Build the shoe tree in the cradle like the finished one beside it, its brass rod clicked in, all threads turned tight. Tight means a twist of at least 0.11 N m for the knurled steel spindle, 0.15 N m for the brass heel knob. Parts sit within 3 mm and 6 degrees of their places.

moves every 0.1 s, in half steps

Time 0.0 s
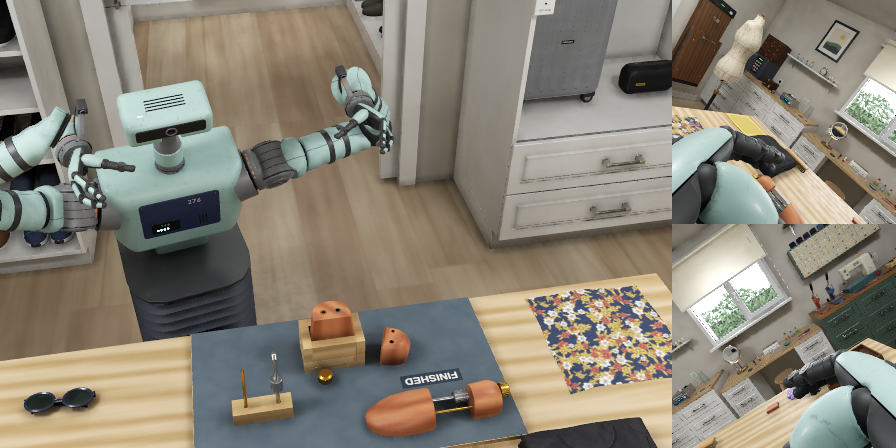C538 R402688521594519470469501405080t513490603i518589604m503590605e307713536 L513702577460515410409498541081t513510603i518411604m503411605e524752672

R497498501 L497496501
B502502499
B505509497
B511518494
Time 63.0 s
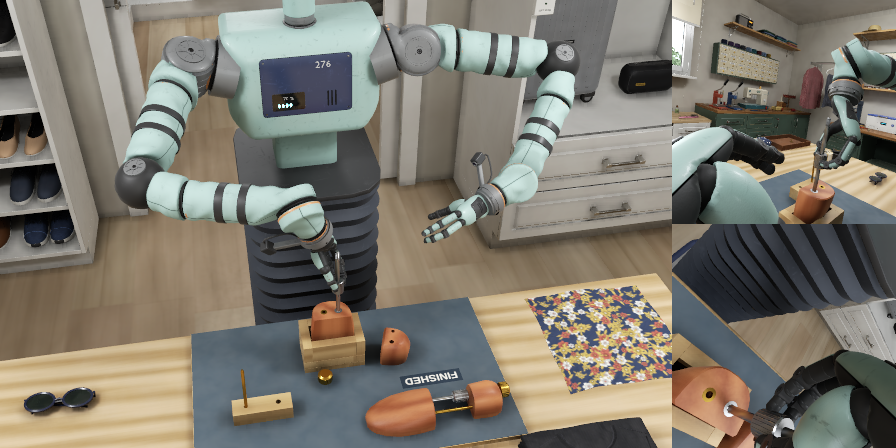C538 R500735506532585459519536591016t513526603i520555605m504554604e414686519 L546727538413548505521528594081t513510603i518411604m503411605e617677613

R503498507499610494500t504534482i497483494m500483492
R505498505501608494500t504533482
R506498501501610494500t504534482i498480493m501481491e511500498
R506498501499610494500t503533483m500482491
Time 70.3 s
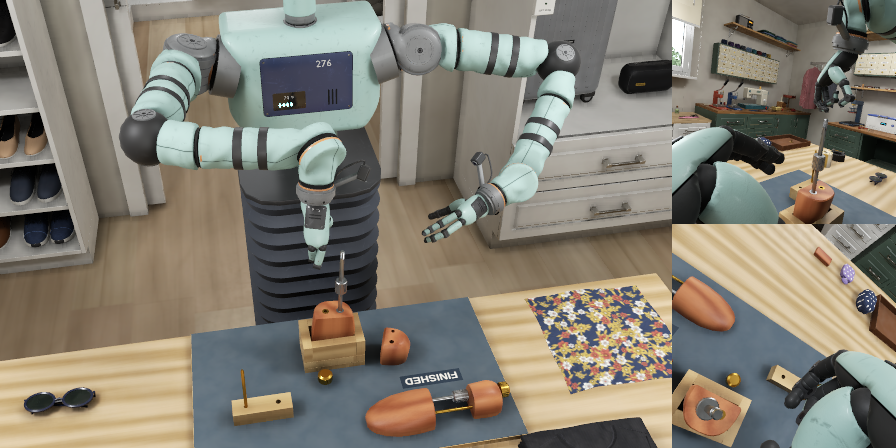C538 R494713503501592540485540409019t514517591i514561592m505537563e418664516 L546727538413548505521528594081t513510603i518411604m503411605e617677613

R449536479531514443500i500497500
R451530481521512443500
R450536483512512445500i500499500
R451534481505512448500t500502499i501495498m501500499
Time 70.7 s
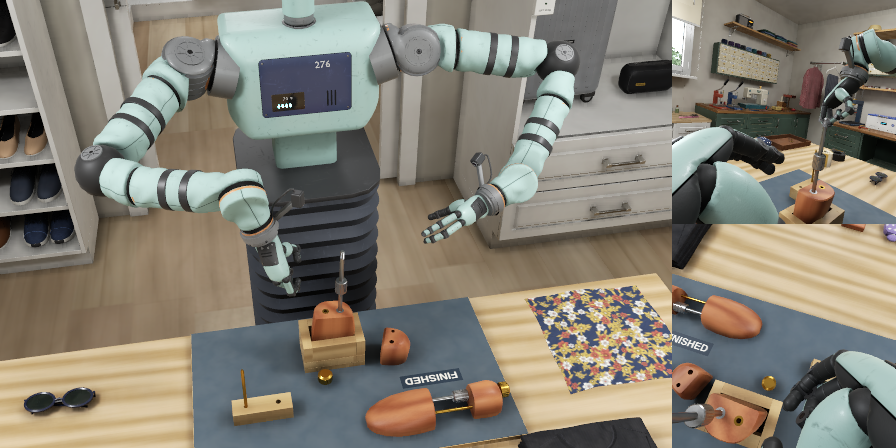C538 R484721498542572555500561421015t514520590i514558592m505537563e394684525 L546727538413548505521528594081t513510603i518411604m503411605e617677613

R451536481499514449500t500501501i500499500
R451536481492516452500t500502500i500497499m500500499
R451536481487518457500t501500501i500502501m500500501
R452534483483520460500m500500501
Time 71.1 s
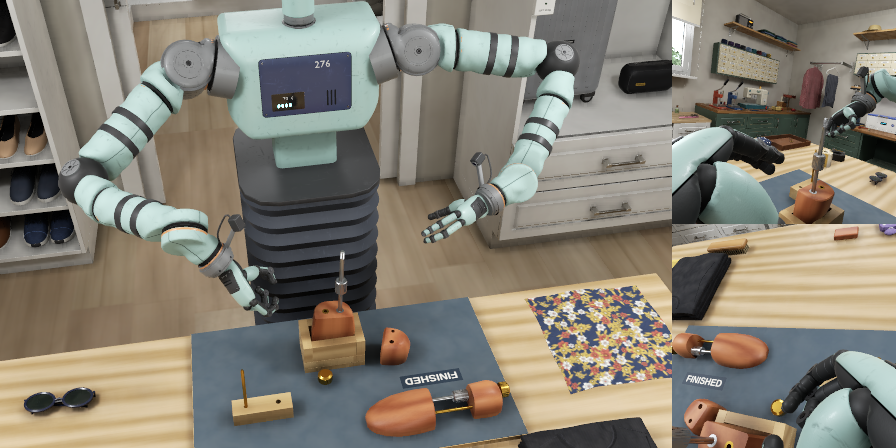C538 R472729492574550545514554417012t514521590i514556591m505537562e380700540 L546727538413548505521528594081t513510603i518411604m503411605e617677613

R456534486478522464500
R458534486475526467500
R458534486473528471500e493572582
R458534486470530474500
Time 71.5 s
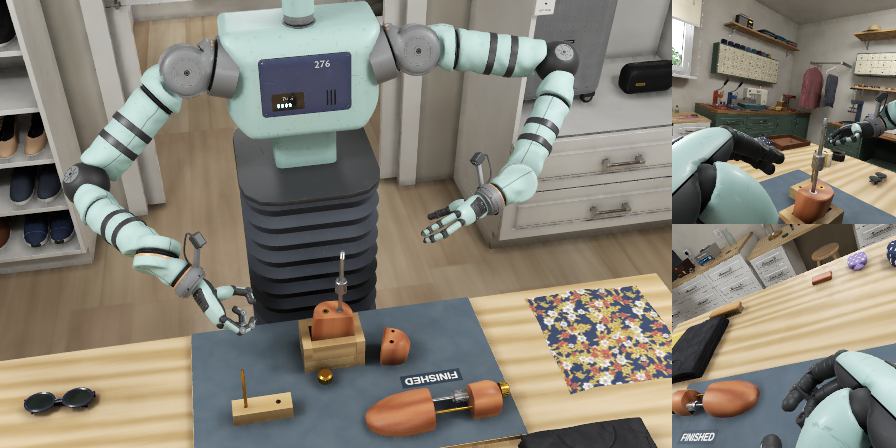C538 R463736487591535522509535407013t515521591i515557592m505537563e375715558 L546727538413548505521528594081t513510603i518411604m503411605e617677613

R458534486470534476500
R458534486471538479500
R460534487473544481500
R462534487473548483500
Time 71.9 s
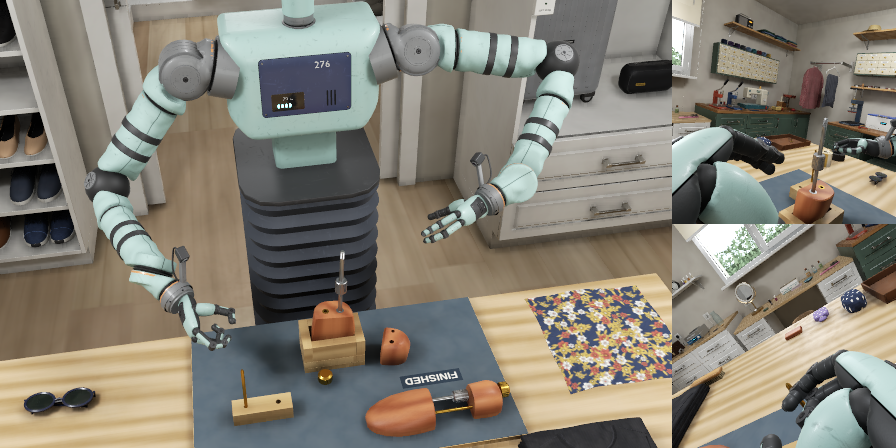C538 R453744483597521487484513402013t515521591i515557592m505537563e379728575 L546727538413548505521528594081t513510603i518411604m503411605e617677613

R464534485474552485500
R469538482478558488500
R477542482484558489500
R499544482492542490500
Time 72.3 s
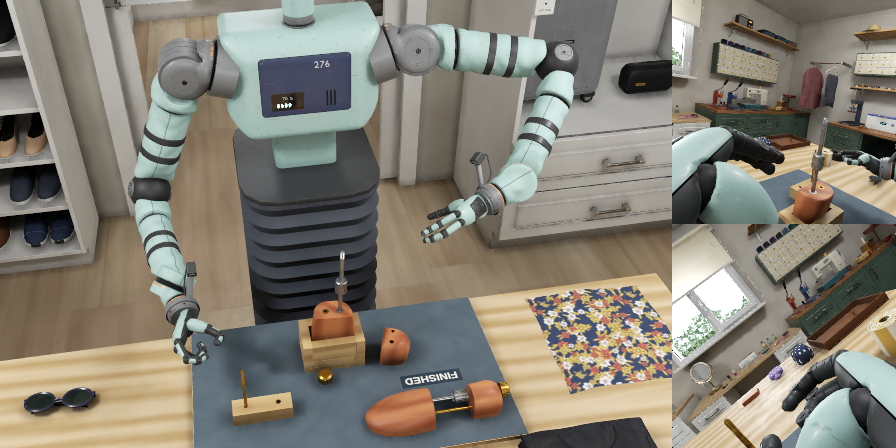C538 R444752477584507446446500416013t515521591i515558592m505537563e399742589 L546727538413548505521528594081t513510603i518411604m503411605e617677613

R518538481499524492500
R517520487
hold
hold
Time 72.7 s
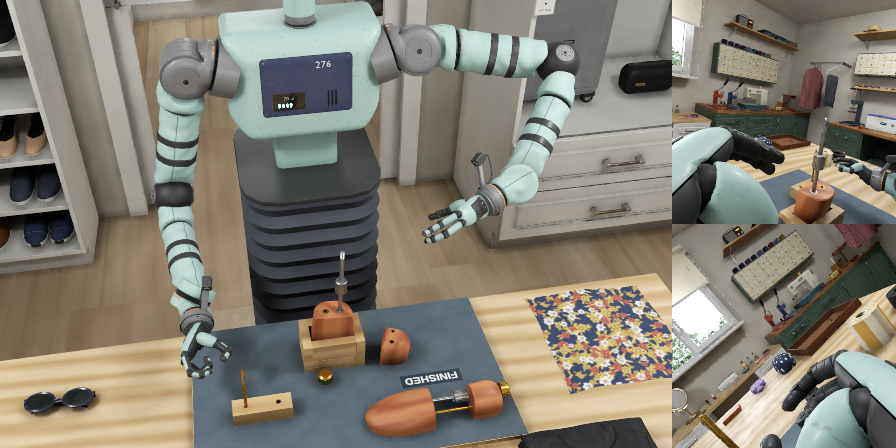C538 R447758474578505438438502422013t515521591i515558592m505537563e407744589 L546727538413548505521528594081t513510603i518411604m503411605e617677613

hold
R500496502
hold
R500496500
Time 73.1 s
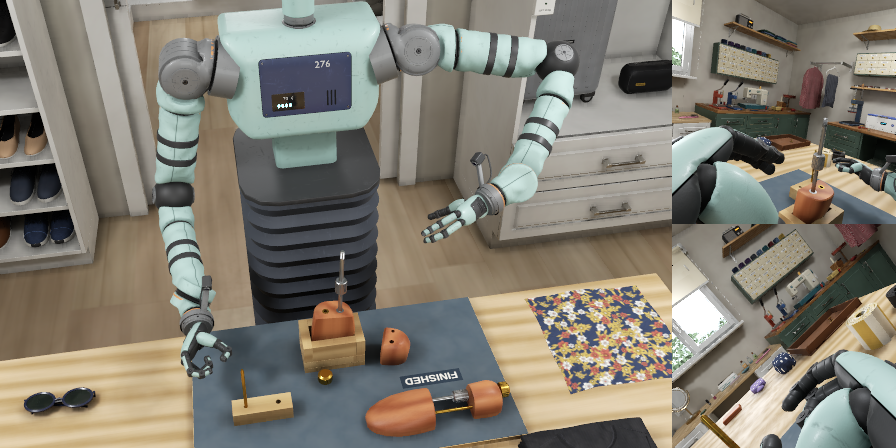C538 R447758474578504438438502422013t515521591i515558592m505537563e408744589 L546727538413548505521528594081t513510603i518411604m503411605e617677613

R500496500
hold
hold
R514498488500502500500t500503500i500497500
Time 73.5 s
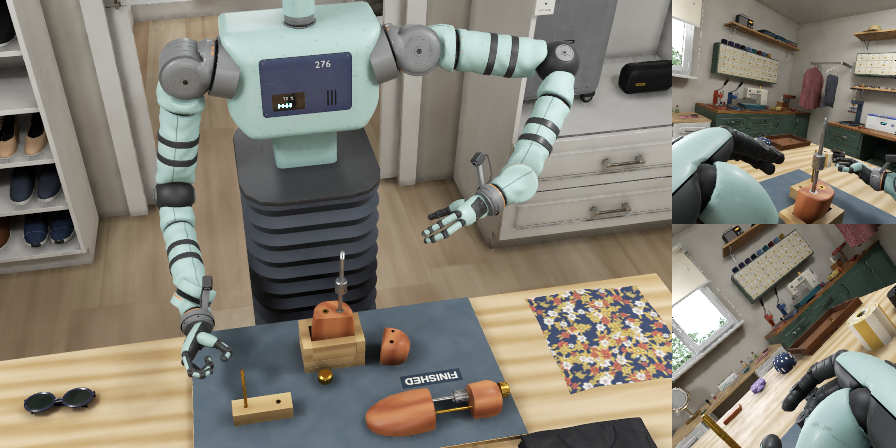C538 R447758474578505438438502422013t515521591i515558592m505537563e408744589 L546727538413548505521528594081t513510603i518411604m503411605e617677613

R531498473498504500500t500505498i500496498m500500499
R540498469t500502500i500498500
R538498470500502502500t500503499i501496499
R529500477500502502500t500507497i501493497m500500497
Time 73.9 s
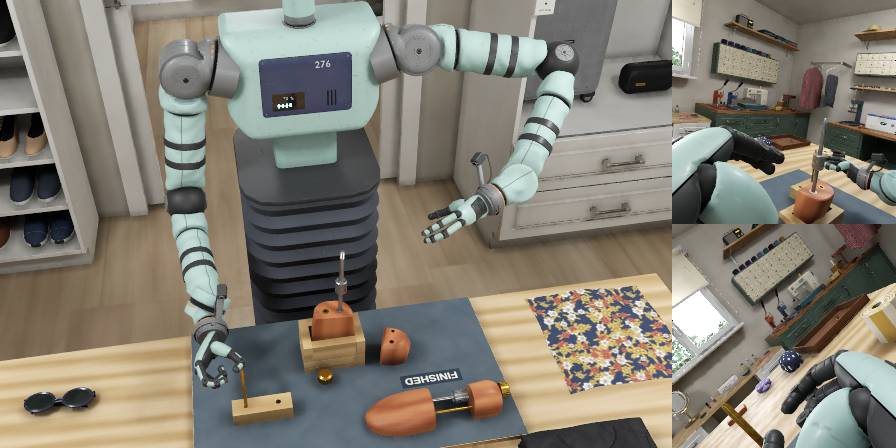C538 R454758468577504436436501423009t515524590i515555591m505537562e417745582 L546727538413548505521528594081t513510603i518411604m503411605e617677613

R519500483t500499500i500499500m500500501
R510498490t500498501i499503501m500500501
R505496495
R502496498t500498501
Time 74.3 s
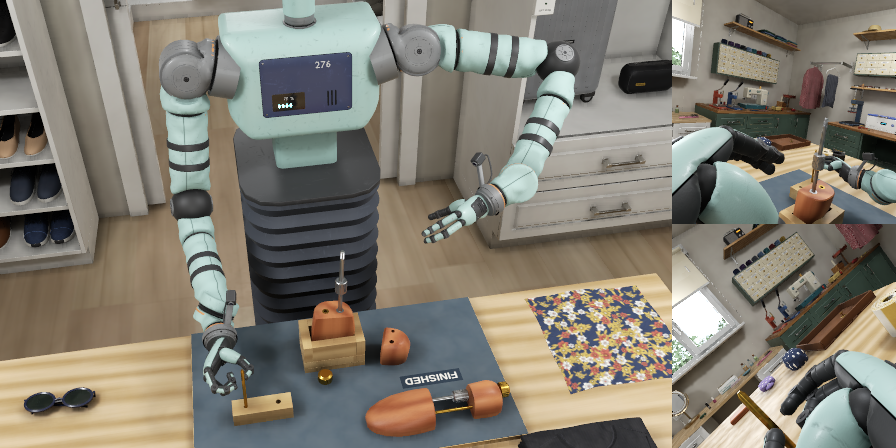C538 R459758464576504436436501423008t515525590i515554591m506537562e420744579 L546727538413548505521528594081t513510603i518411604m503411605e617677613

hold
hold
hold
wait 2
R494498501
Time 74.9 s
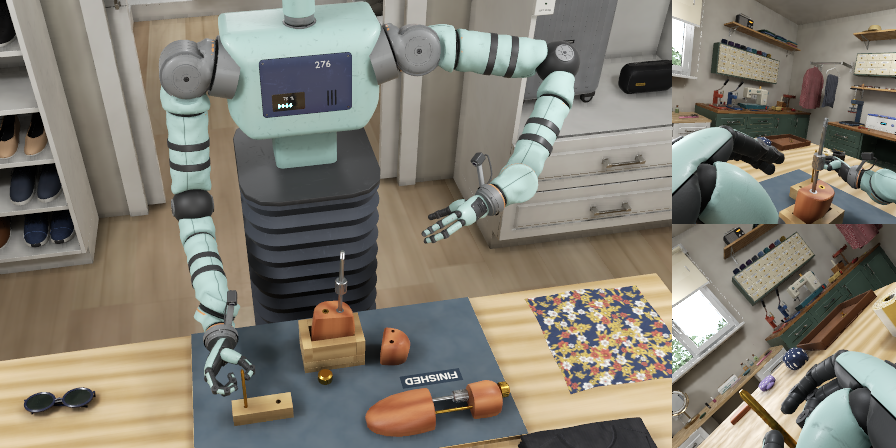C538 R459758464576504436436501423009t515524591i515555591m506537562e420744579 L546727538413548505521528594081t513510603i518411604m503411605e617677613

hold
hold
hold
R499496504t500505500i500496501
hold
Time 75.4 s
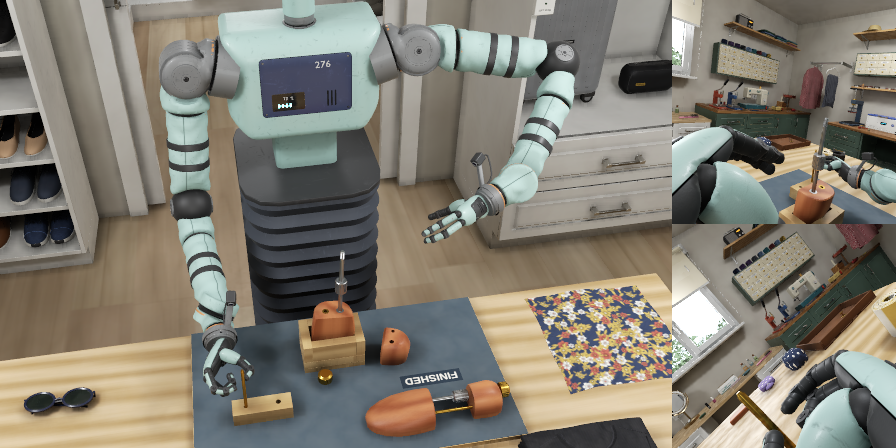C538 R458758464576504436436501423008t515525591i515554592m506537562e420744579 L546727538413548505521528594081t513510603i518411604m503411605e617677613

R500496502i501495500
Ri501494500
Ri501494500
Rt500501500i500495500
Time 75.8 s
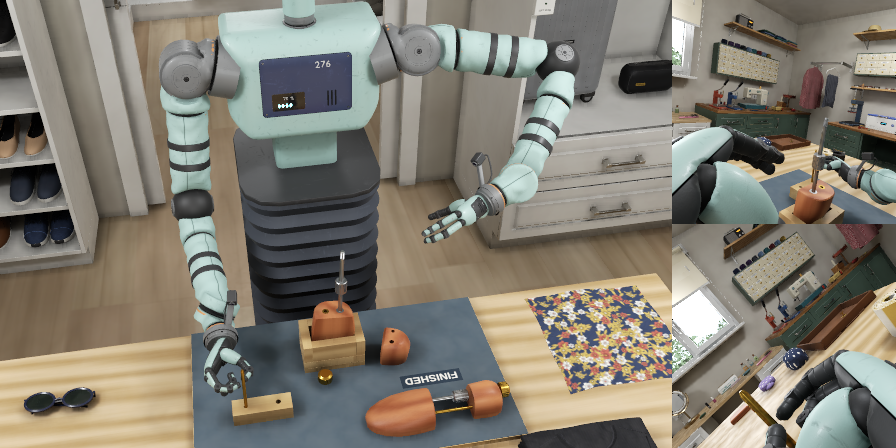C538 R459758464576504436436501423001t515529591i515548592m506537562e420744579 L546727538413548505521528594081t513510603i518411604m503411605e617677613

Rt500503500i501495499
Rt500504500
Rt500504500
Rt500503498i500497498
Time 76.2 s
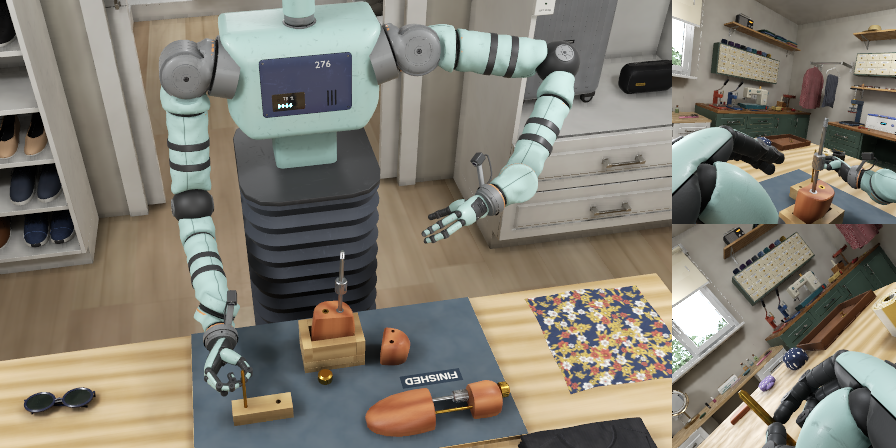C538 R459758464576504436436501423000t515531592i516544592m506537562e420744579 L546727538413548505521528594081t513510603i518411604m503411605e617677613

Rt501506496i501493496m500500497
Rt501509494i502490494
Ri502491494
Rt501511494i502490494m500500497
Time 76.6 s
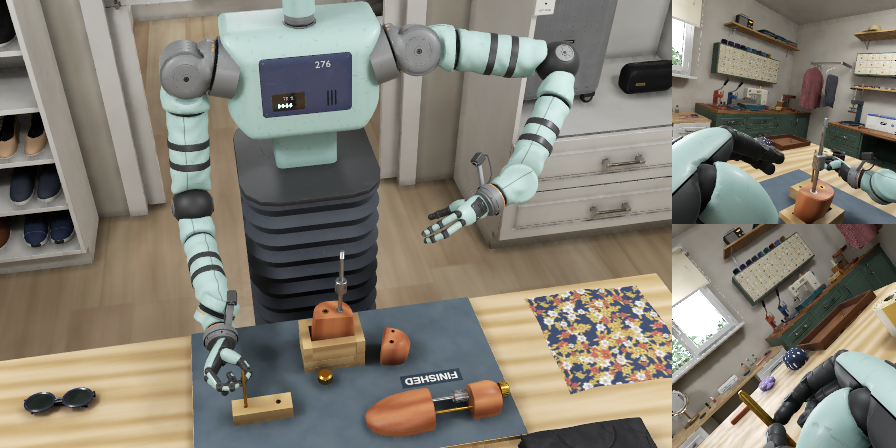C538 R459758464576504436436501423000t515530591i516544592m506537559e420744579 L546727538413548505521528594081t513510603i518411604m503411605e617677613

hold
R498496502498500500500m500500497e479496492
Re464494485
Rm500500497e458492482
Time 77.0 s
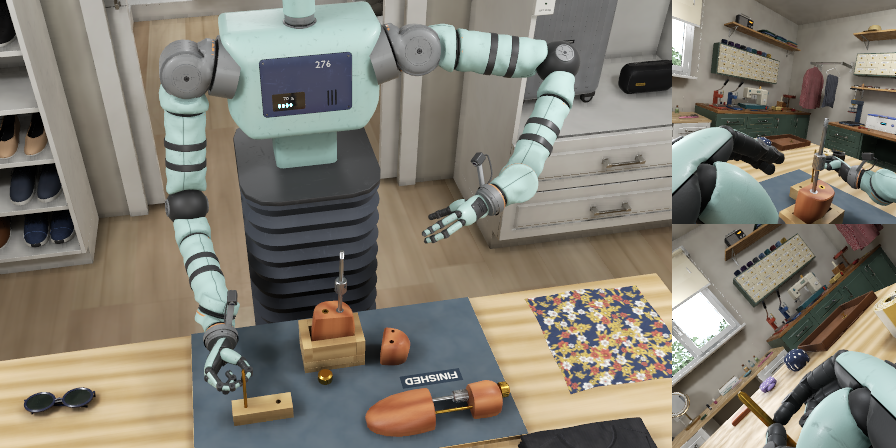C538 R459758464576504436435500424000t514530591i516544592m506537556e416743577 L546727538413548505521528594081t513510603i518411604m503411605e617677613

Re453488477
Re448482470
R498492502m500501498e465486481
R498486502e490496498
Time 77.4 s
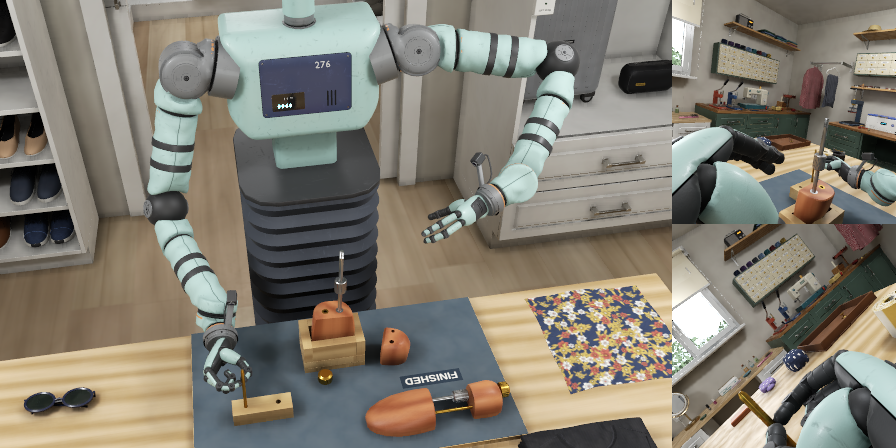C538 R459757464576504436435500424000t514530592i516544592m506537554e407741572 L546727538413548505521528594081t513510603i518411604m503411605e617677613

R500476502e501502506
R500470502e501502506
R500458502e488496498
R500442502e472488489
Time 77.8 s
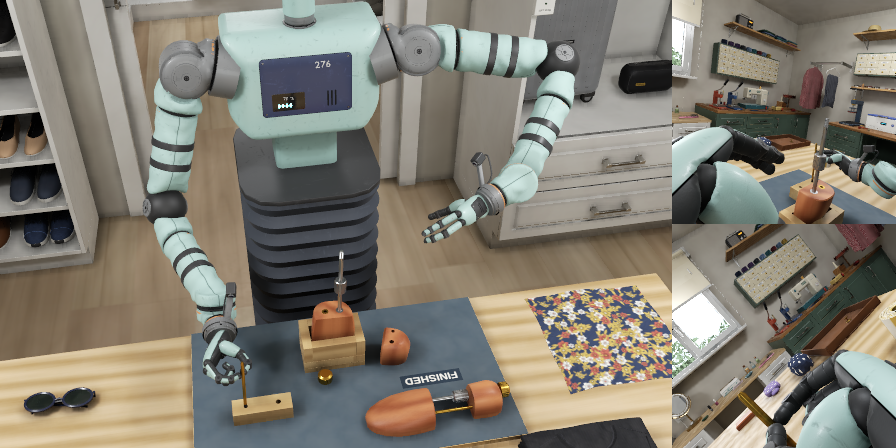C538 R459751464576504436436500424000t514530592i516544592m506538553e406740573 L546727538413548505521528594081t513510603i518411604m503411605e617677613

R505424507500498500500
R511412516498494500500
R523412529498490500500
R531416540498486500500
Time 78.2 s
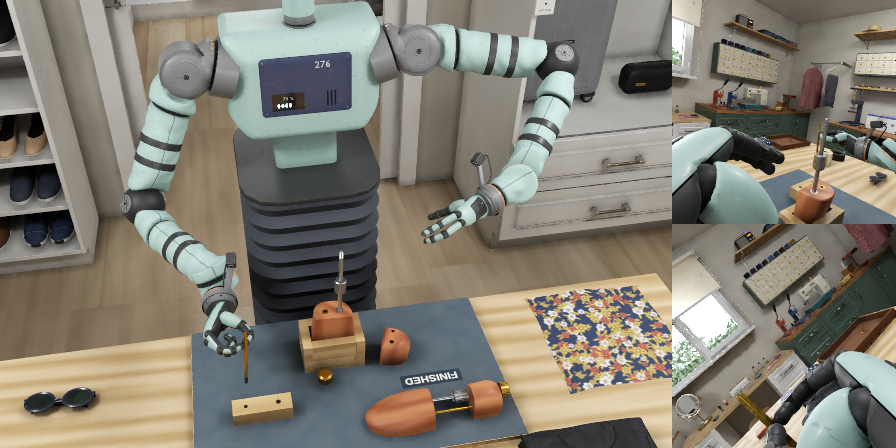C538 R461736467578504438438500422000t514530591i516544592m506538553e395735568 L546727538413548505521528594081t513510603i518411604m503411605e617677613

R541426552498482500500
R548440560496480499500
R555460565496476501500
R561480568496474501500
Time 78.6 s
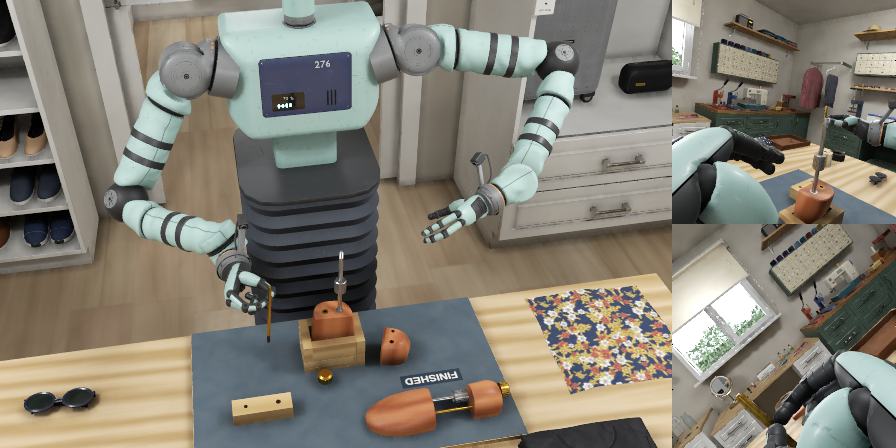C538 R472722479586503449449499414000t514530591i516544592m506538553e389730565 L546727538413548505521528594081t513510603i518411604m503411605e617677613

R562490570494474499500
R562494572496474499500e510512510
R562496570496474501500
R559500566496476501500
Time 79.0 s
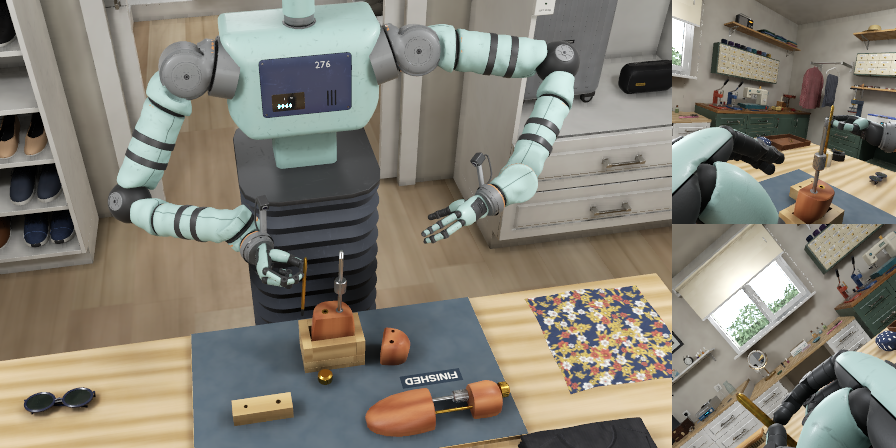C538 R488721497595503468469495405000t514530591i516544592m506538553e391732567 L546727538413548505521528594081t513510603i518411604m503411605e617677613

R546510551496480499500
R528520534498486500500
R513520519
R501514508
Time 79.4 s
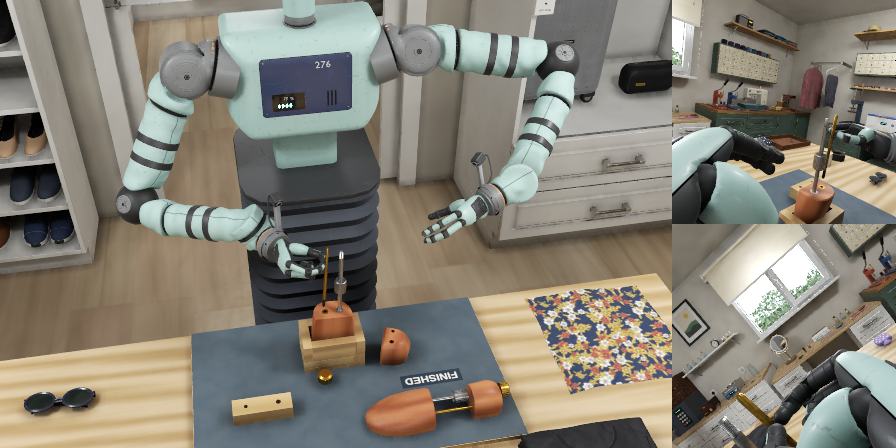C538 R496724505598502478478494403000t514530591i516544592m506538553e394735569 L546727538413548505521528594081t513510603i518411604m503411605e617677613

R498506502500498500500
hold
hold
R496496501
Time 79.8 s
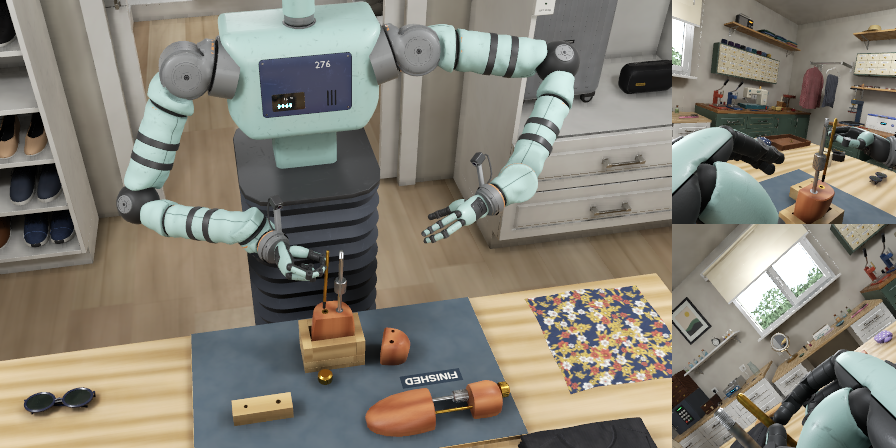C538 R496725505598502479479494402000t514530591i516544592m506538553e394735570 L546727538413548505521528594081t513510603i518411604m503411605e617677613

R496498501502500498500
R494502501505500495500
R492502501507500495500
R494502501507500495500
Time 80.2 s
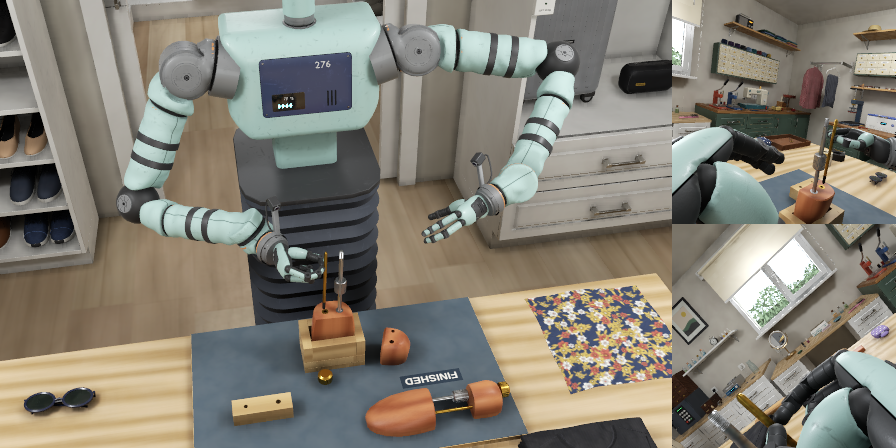C538 R495726505598501479479497402000t514530591i516544592m506538553e393735570 L546727538413548505521528594081t513510603i518411604m503411605e617677613

R496504499
R500504498
R500504498
R500504498
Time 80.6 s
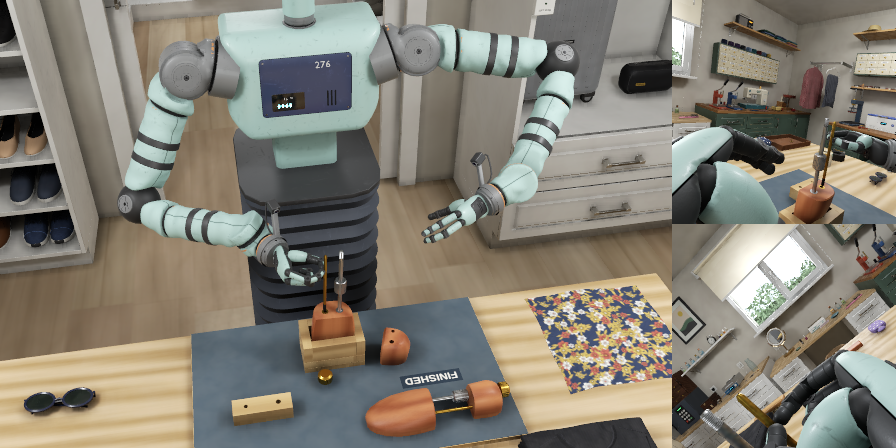C538 R495727504598500479479500402000t514530591i516544592m506538553e394736571 L546727538413548505521528594081t513510603i518411604m503411605e617677613

R500504500
R498504502
R498506502
R498506502t502512493i502491494
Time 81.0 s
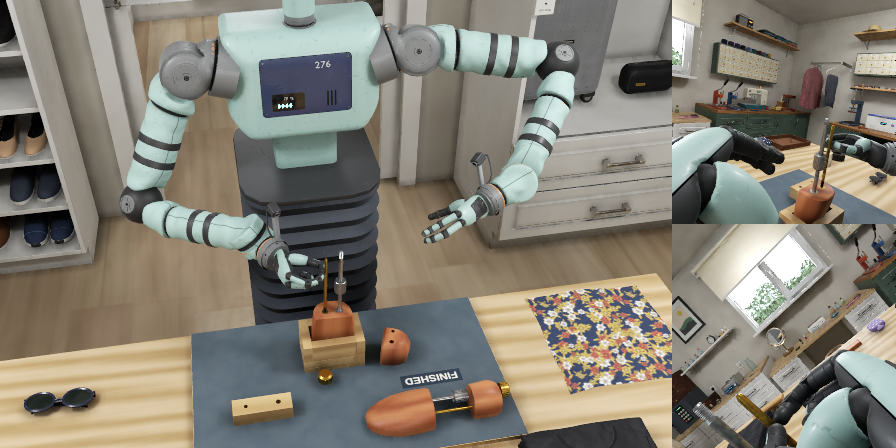C538 R496729504598500479479500402000t514530591i516544592m506538553e395736572 L546727538413548505521528594081t513510603i518411604m503411605e617677613

R496504501
R496504501
R498506502
R498506502
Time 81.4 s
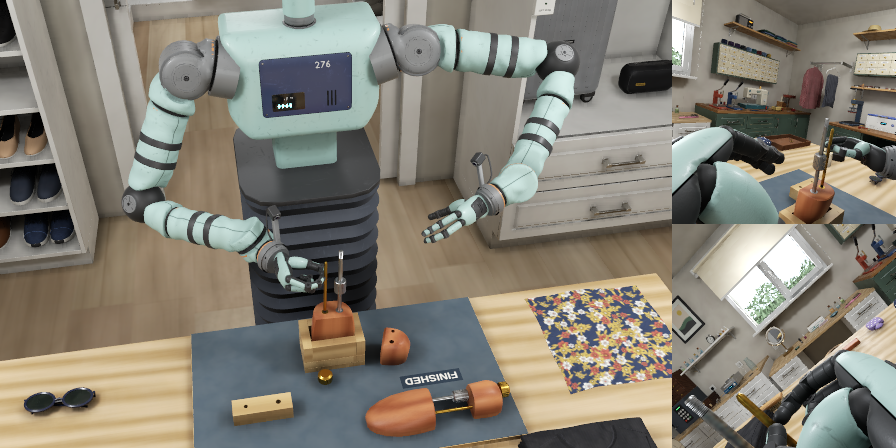C538 R495731504598500479479500402000t514530591i516544592m506538553e395737573 L546727538413548505521528594081t513510603i518411604m503411605e617677613

hold
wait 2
Rt503517489i503486490m500500501
Rt505523483i505481484
Rt505524481i505479482
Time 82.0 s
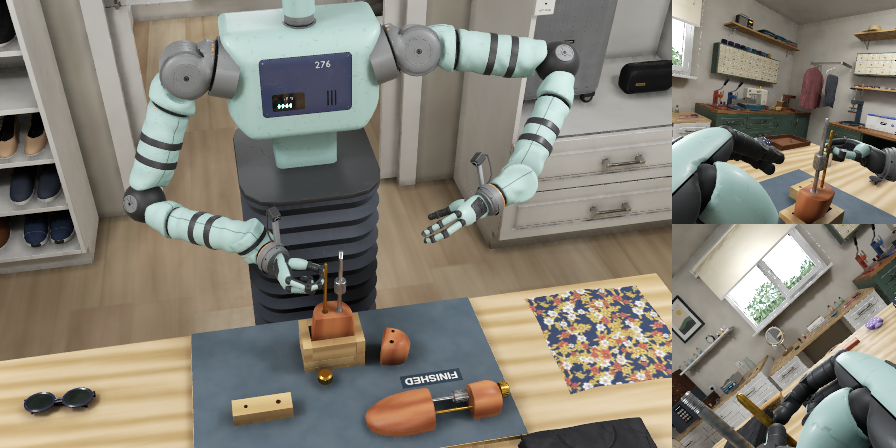C538 R495732504598500479479500402000t514530591i516544592m506538553e396737574 L546727538413548505521528594081t513510603i518411604m503411605e617677613

Rt505525481m500500499
R498498502t505525480
R498500502i505479481
R498500502
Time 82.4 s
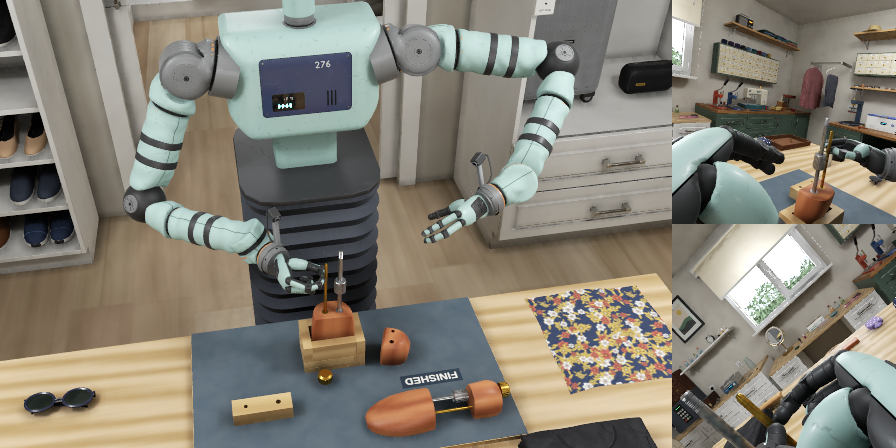C538 R495732504598500479479500402000t514530592i516544593m506538553e396738574 L546727538413548505521528594081t513510603i518411604m503411605e617677613

R498500502e506506511
R498502500e508506512
Re503502505
R496502501
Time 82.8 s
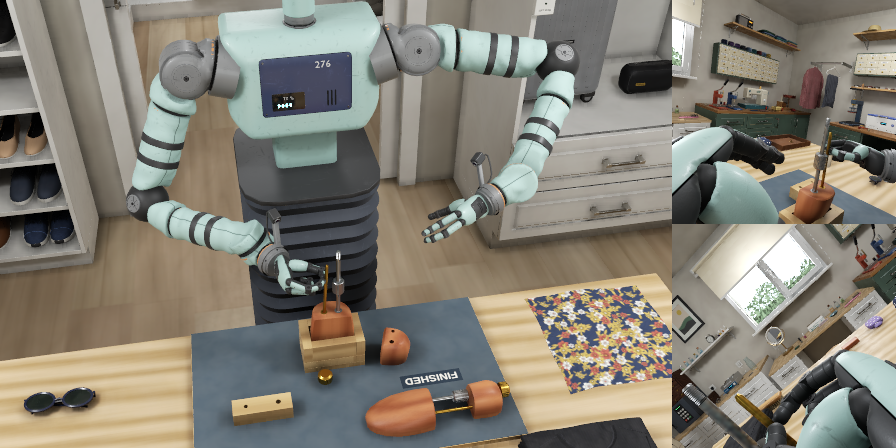C538 R496733504598500479479500402000t515530592i516544593m506538552e397738575 L546727538413548505521528594081t513510603i518411604m503411605e617677613

R496504501
hold
R498506500
R498508500
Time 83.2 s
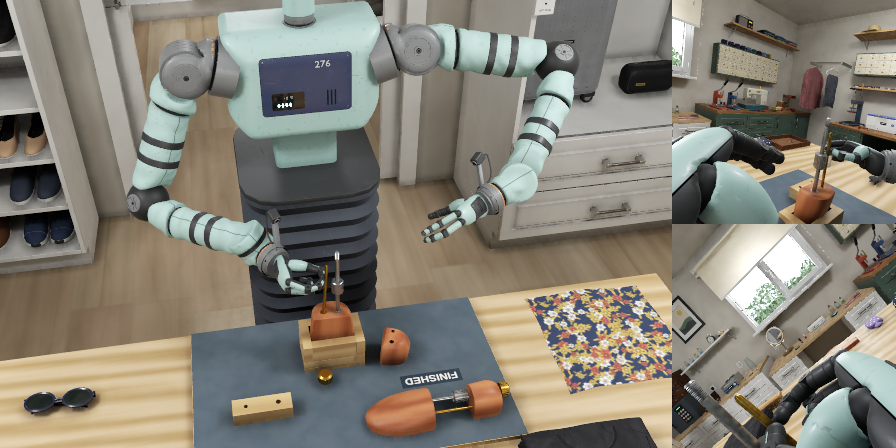C538 R495733504598500479479499402000t515530592i516544593m506538552e397739576 L546727538413548505521528594081t513510603i518411604m503411605e617677613

R498508500
R498510500
R498512500
hold
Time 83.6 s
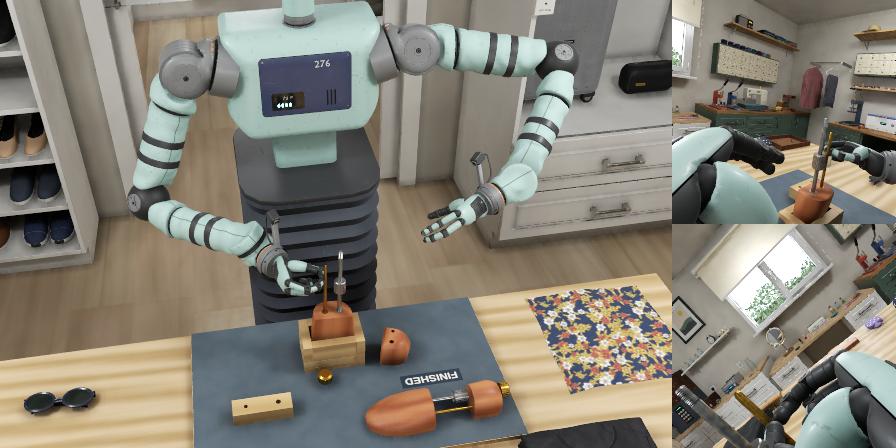C538 R495733504598499479479499402000t516530592i516544593m506538552e397739576 L546727538413548505521528594081t513510603i518411604m503411605e617677613

Rt502524481i505479480
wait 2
R500506500
R500504500
R500500500
R500498500
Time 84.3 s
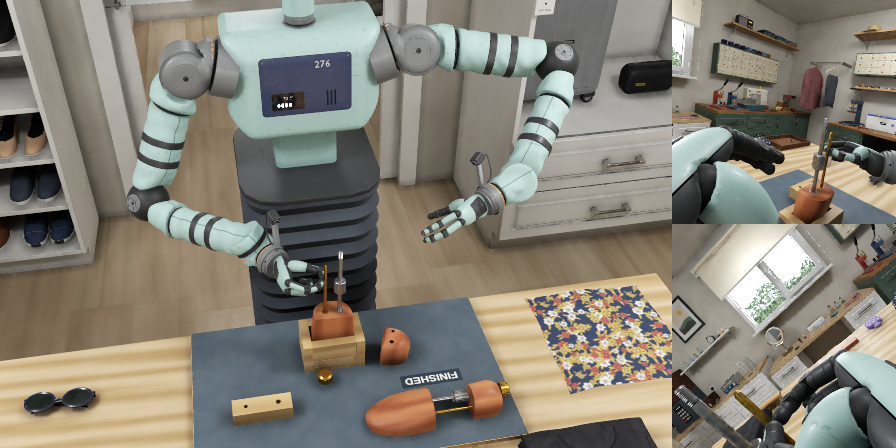C538 R495733504598500479479499402000t516530592i516544592m506538552e397739576 L546727538413548505521528594081t513510603i518411604m503411605e617677613

hold
hold
Rt502520487i504483486 L496500497491498492500t500498501i500502501m500503500
Rt500507496i501493496 L495504495480494484500t500496501m500501500
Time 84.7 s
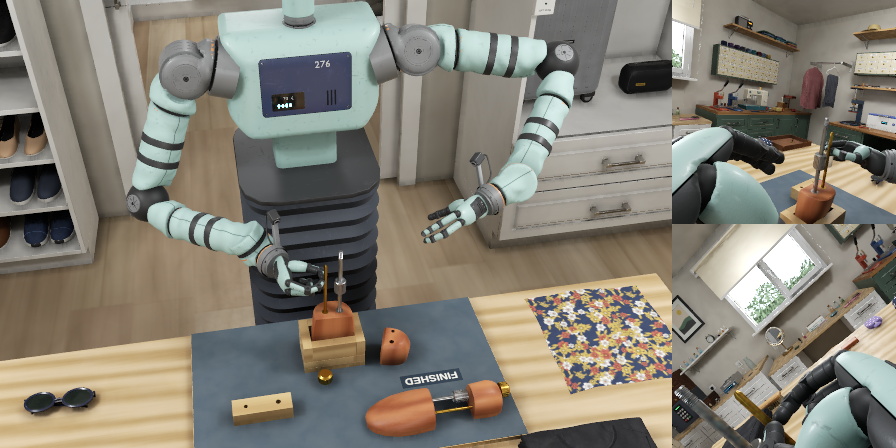C538 R495733504598500479479499402000t516530592i516544593m506538552e397739576 L546727538414551503521530593081t513510603i518411604m503411605e617678613

Rt500499500i500501500 L493508493473494479500t500482504i500511503m500506501
Rt500499500 L492510490470494472500t500498501i500503501m500503500
Rt500498500i500503500 L492510490471494468500t500486502i500508502m500505500
R496498501t500497500i500503500 L490510490473496469500t500506499i500497499m500500499
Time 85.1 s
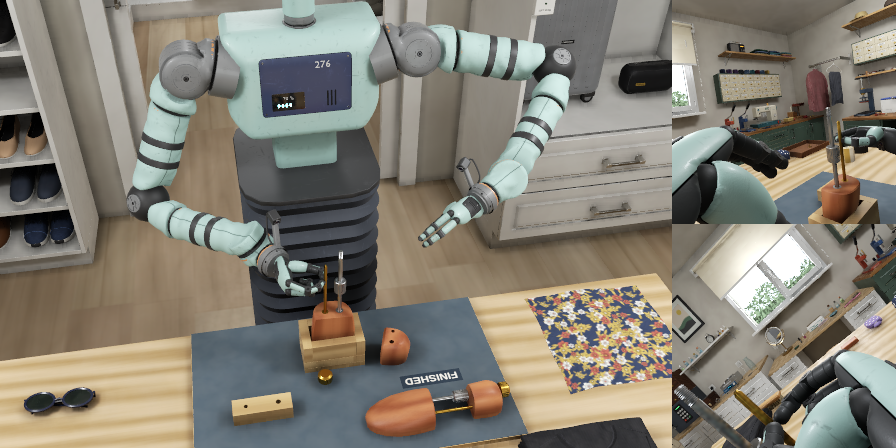C538 R495734504598500479479499402000t516529592i516545592m506538552e397739576 L545731535426566487524545586071t513501606i518418606m503416605e616681616

R485496503497500504500t500494500i499507500m500500502 L490510490474500467500t500496500i500502500m500502500
R472496507495500507500t499491499i499511499m500499505 L490510490476502465500t500508498i500496499m500499500
R453496510494498511500t498492499i498512499 L488510488478502465500
R437494513491496517500t498496499m500500505 L488510490478506464500
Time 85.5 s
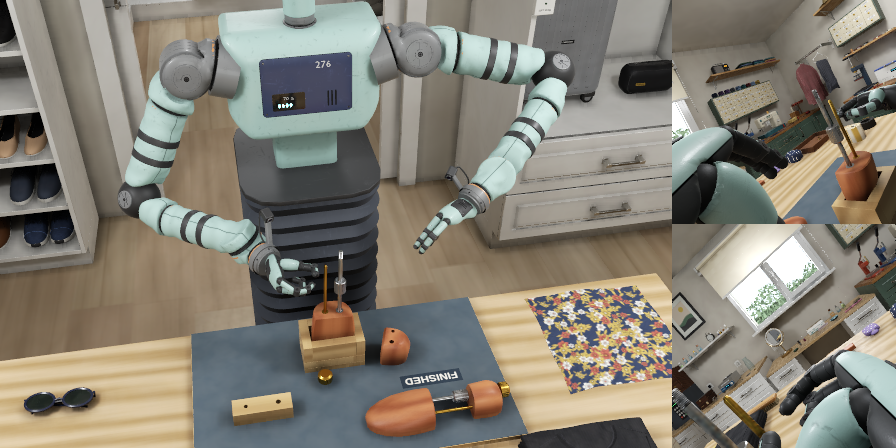C538 R490733505598505480480495402012t515521591i515555592m506537556e390736576 L544734532445579474538552577074t513503605i518416606m503416605e616684615

R424494517486492522500i499504500m500500505 L488510490479510462500
R420494518486488522500i500501500 L490510488480510462500
R430492516487484516500m499500503 L490512488484512465500
R445490512488480510500 L490512488484516465500
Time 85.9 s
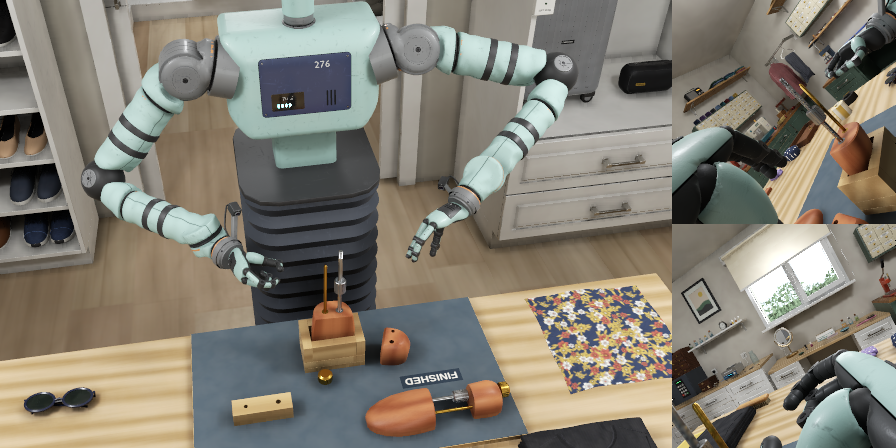C538 R473733509597518487490483402015t514520591i514559591m505537561e373725579 L542738529466587464558549565077t513505604i518415606m503416605e616681607

R455490512490478510500m500500501 L492512488484520463500
R457490511490476510500 L494512489486522463500
R457490511492476511500 L494512489488524465500
R457490513492478511500 L492514490488526465500
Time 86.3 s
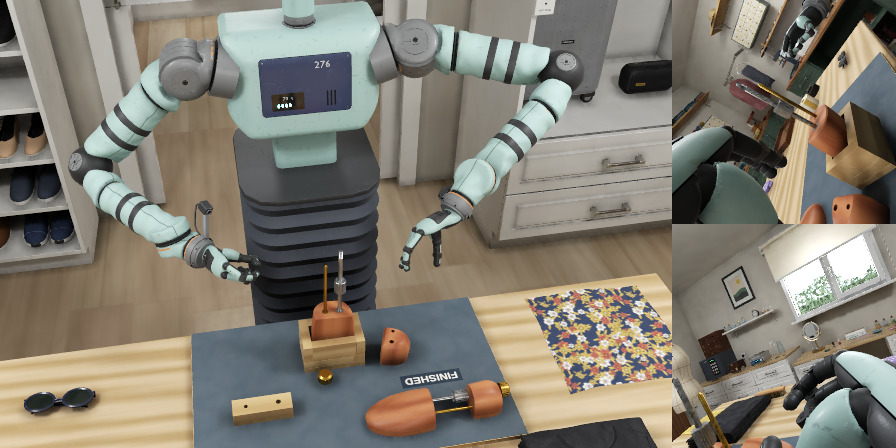C538 R465732511597525501507477403015t514520591i514559591m505537562e367719583 L542741526483589459577538550077t513506604i518415606m503416605e615674596

R455488510492478511500e478476508 L492514490488530467500
R455490512494478513500 L492512488488532467500
R459490513494478511500 L492512488489534470500
R459490513494478511500 L494512489491536472500
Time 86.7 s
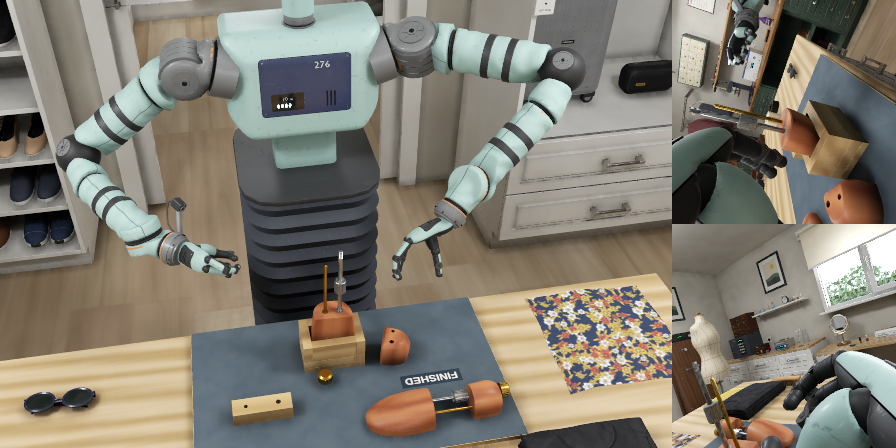C538 R453730514592535517528473408015t514520591i514559591m505537562e362713585 L540745522495587452596518523077t513506604i518415606m503416605e611666583

R459488511494478511500 L496514489491536474500
R459488513494480511500e489482502 L494514489490538476500
R459490513496482511500e491486504 L492518486491540480500
R463492514496484509500e494488501 L491526482493536484500
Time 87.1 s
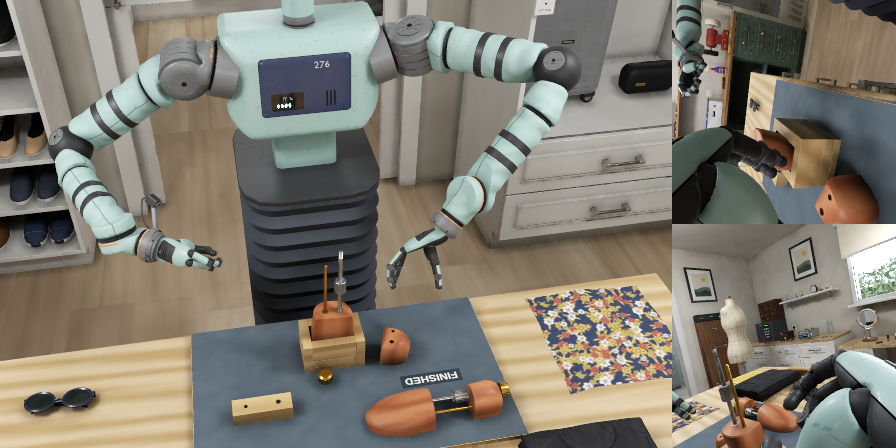C538 R444729517585544529544472415015t514520591i514559591m505537562e359709585 L539749519496584446600501493077t513506604i518415606m503416605e605661572

R470492511497486508500e495494503 L489534480499520496500
R478492508497490506500e498496502 L487534479504504503500
Re500500502 L492520488504498503500
R497496504 L496504499502498502500
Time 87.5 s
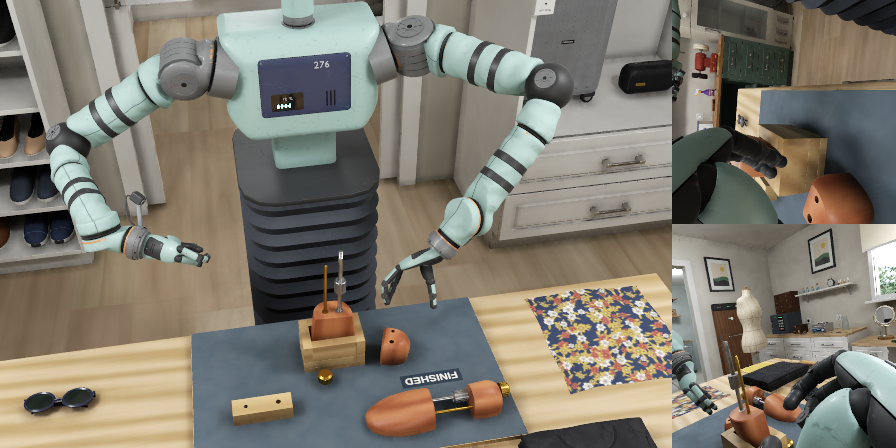C538 R439728518581548534551472419015t514520591i514559591m505537562e358708586 L536756514492585447599499484077t513506604i518415606m503416605e601667567

hold
hold
R502498502
hold
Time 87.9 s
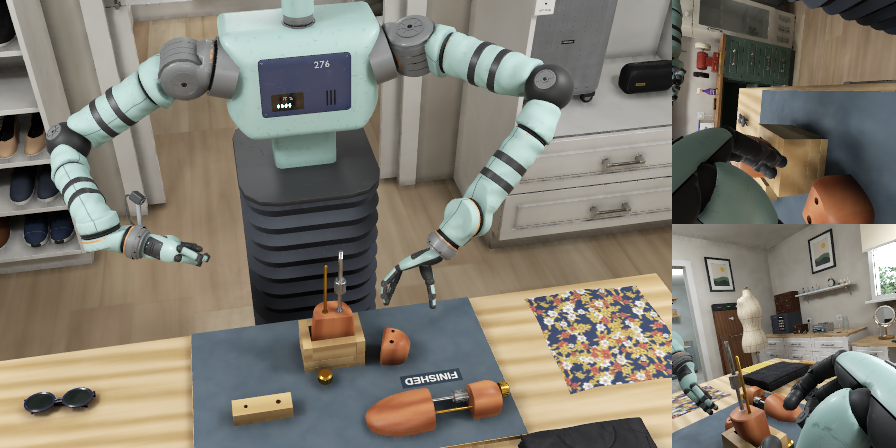C538 R438728519581548534551472419015t514520591i514559591m505537562e358708586 L536756515492585447599500485077t513506604i518415606m503416605e601667567

R504498501 L504498501
R506500501
hold
hold
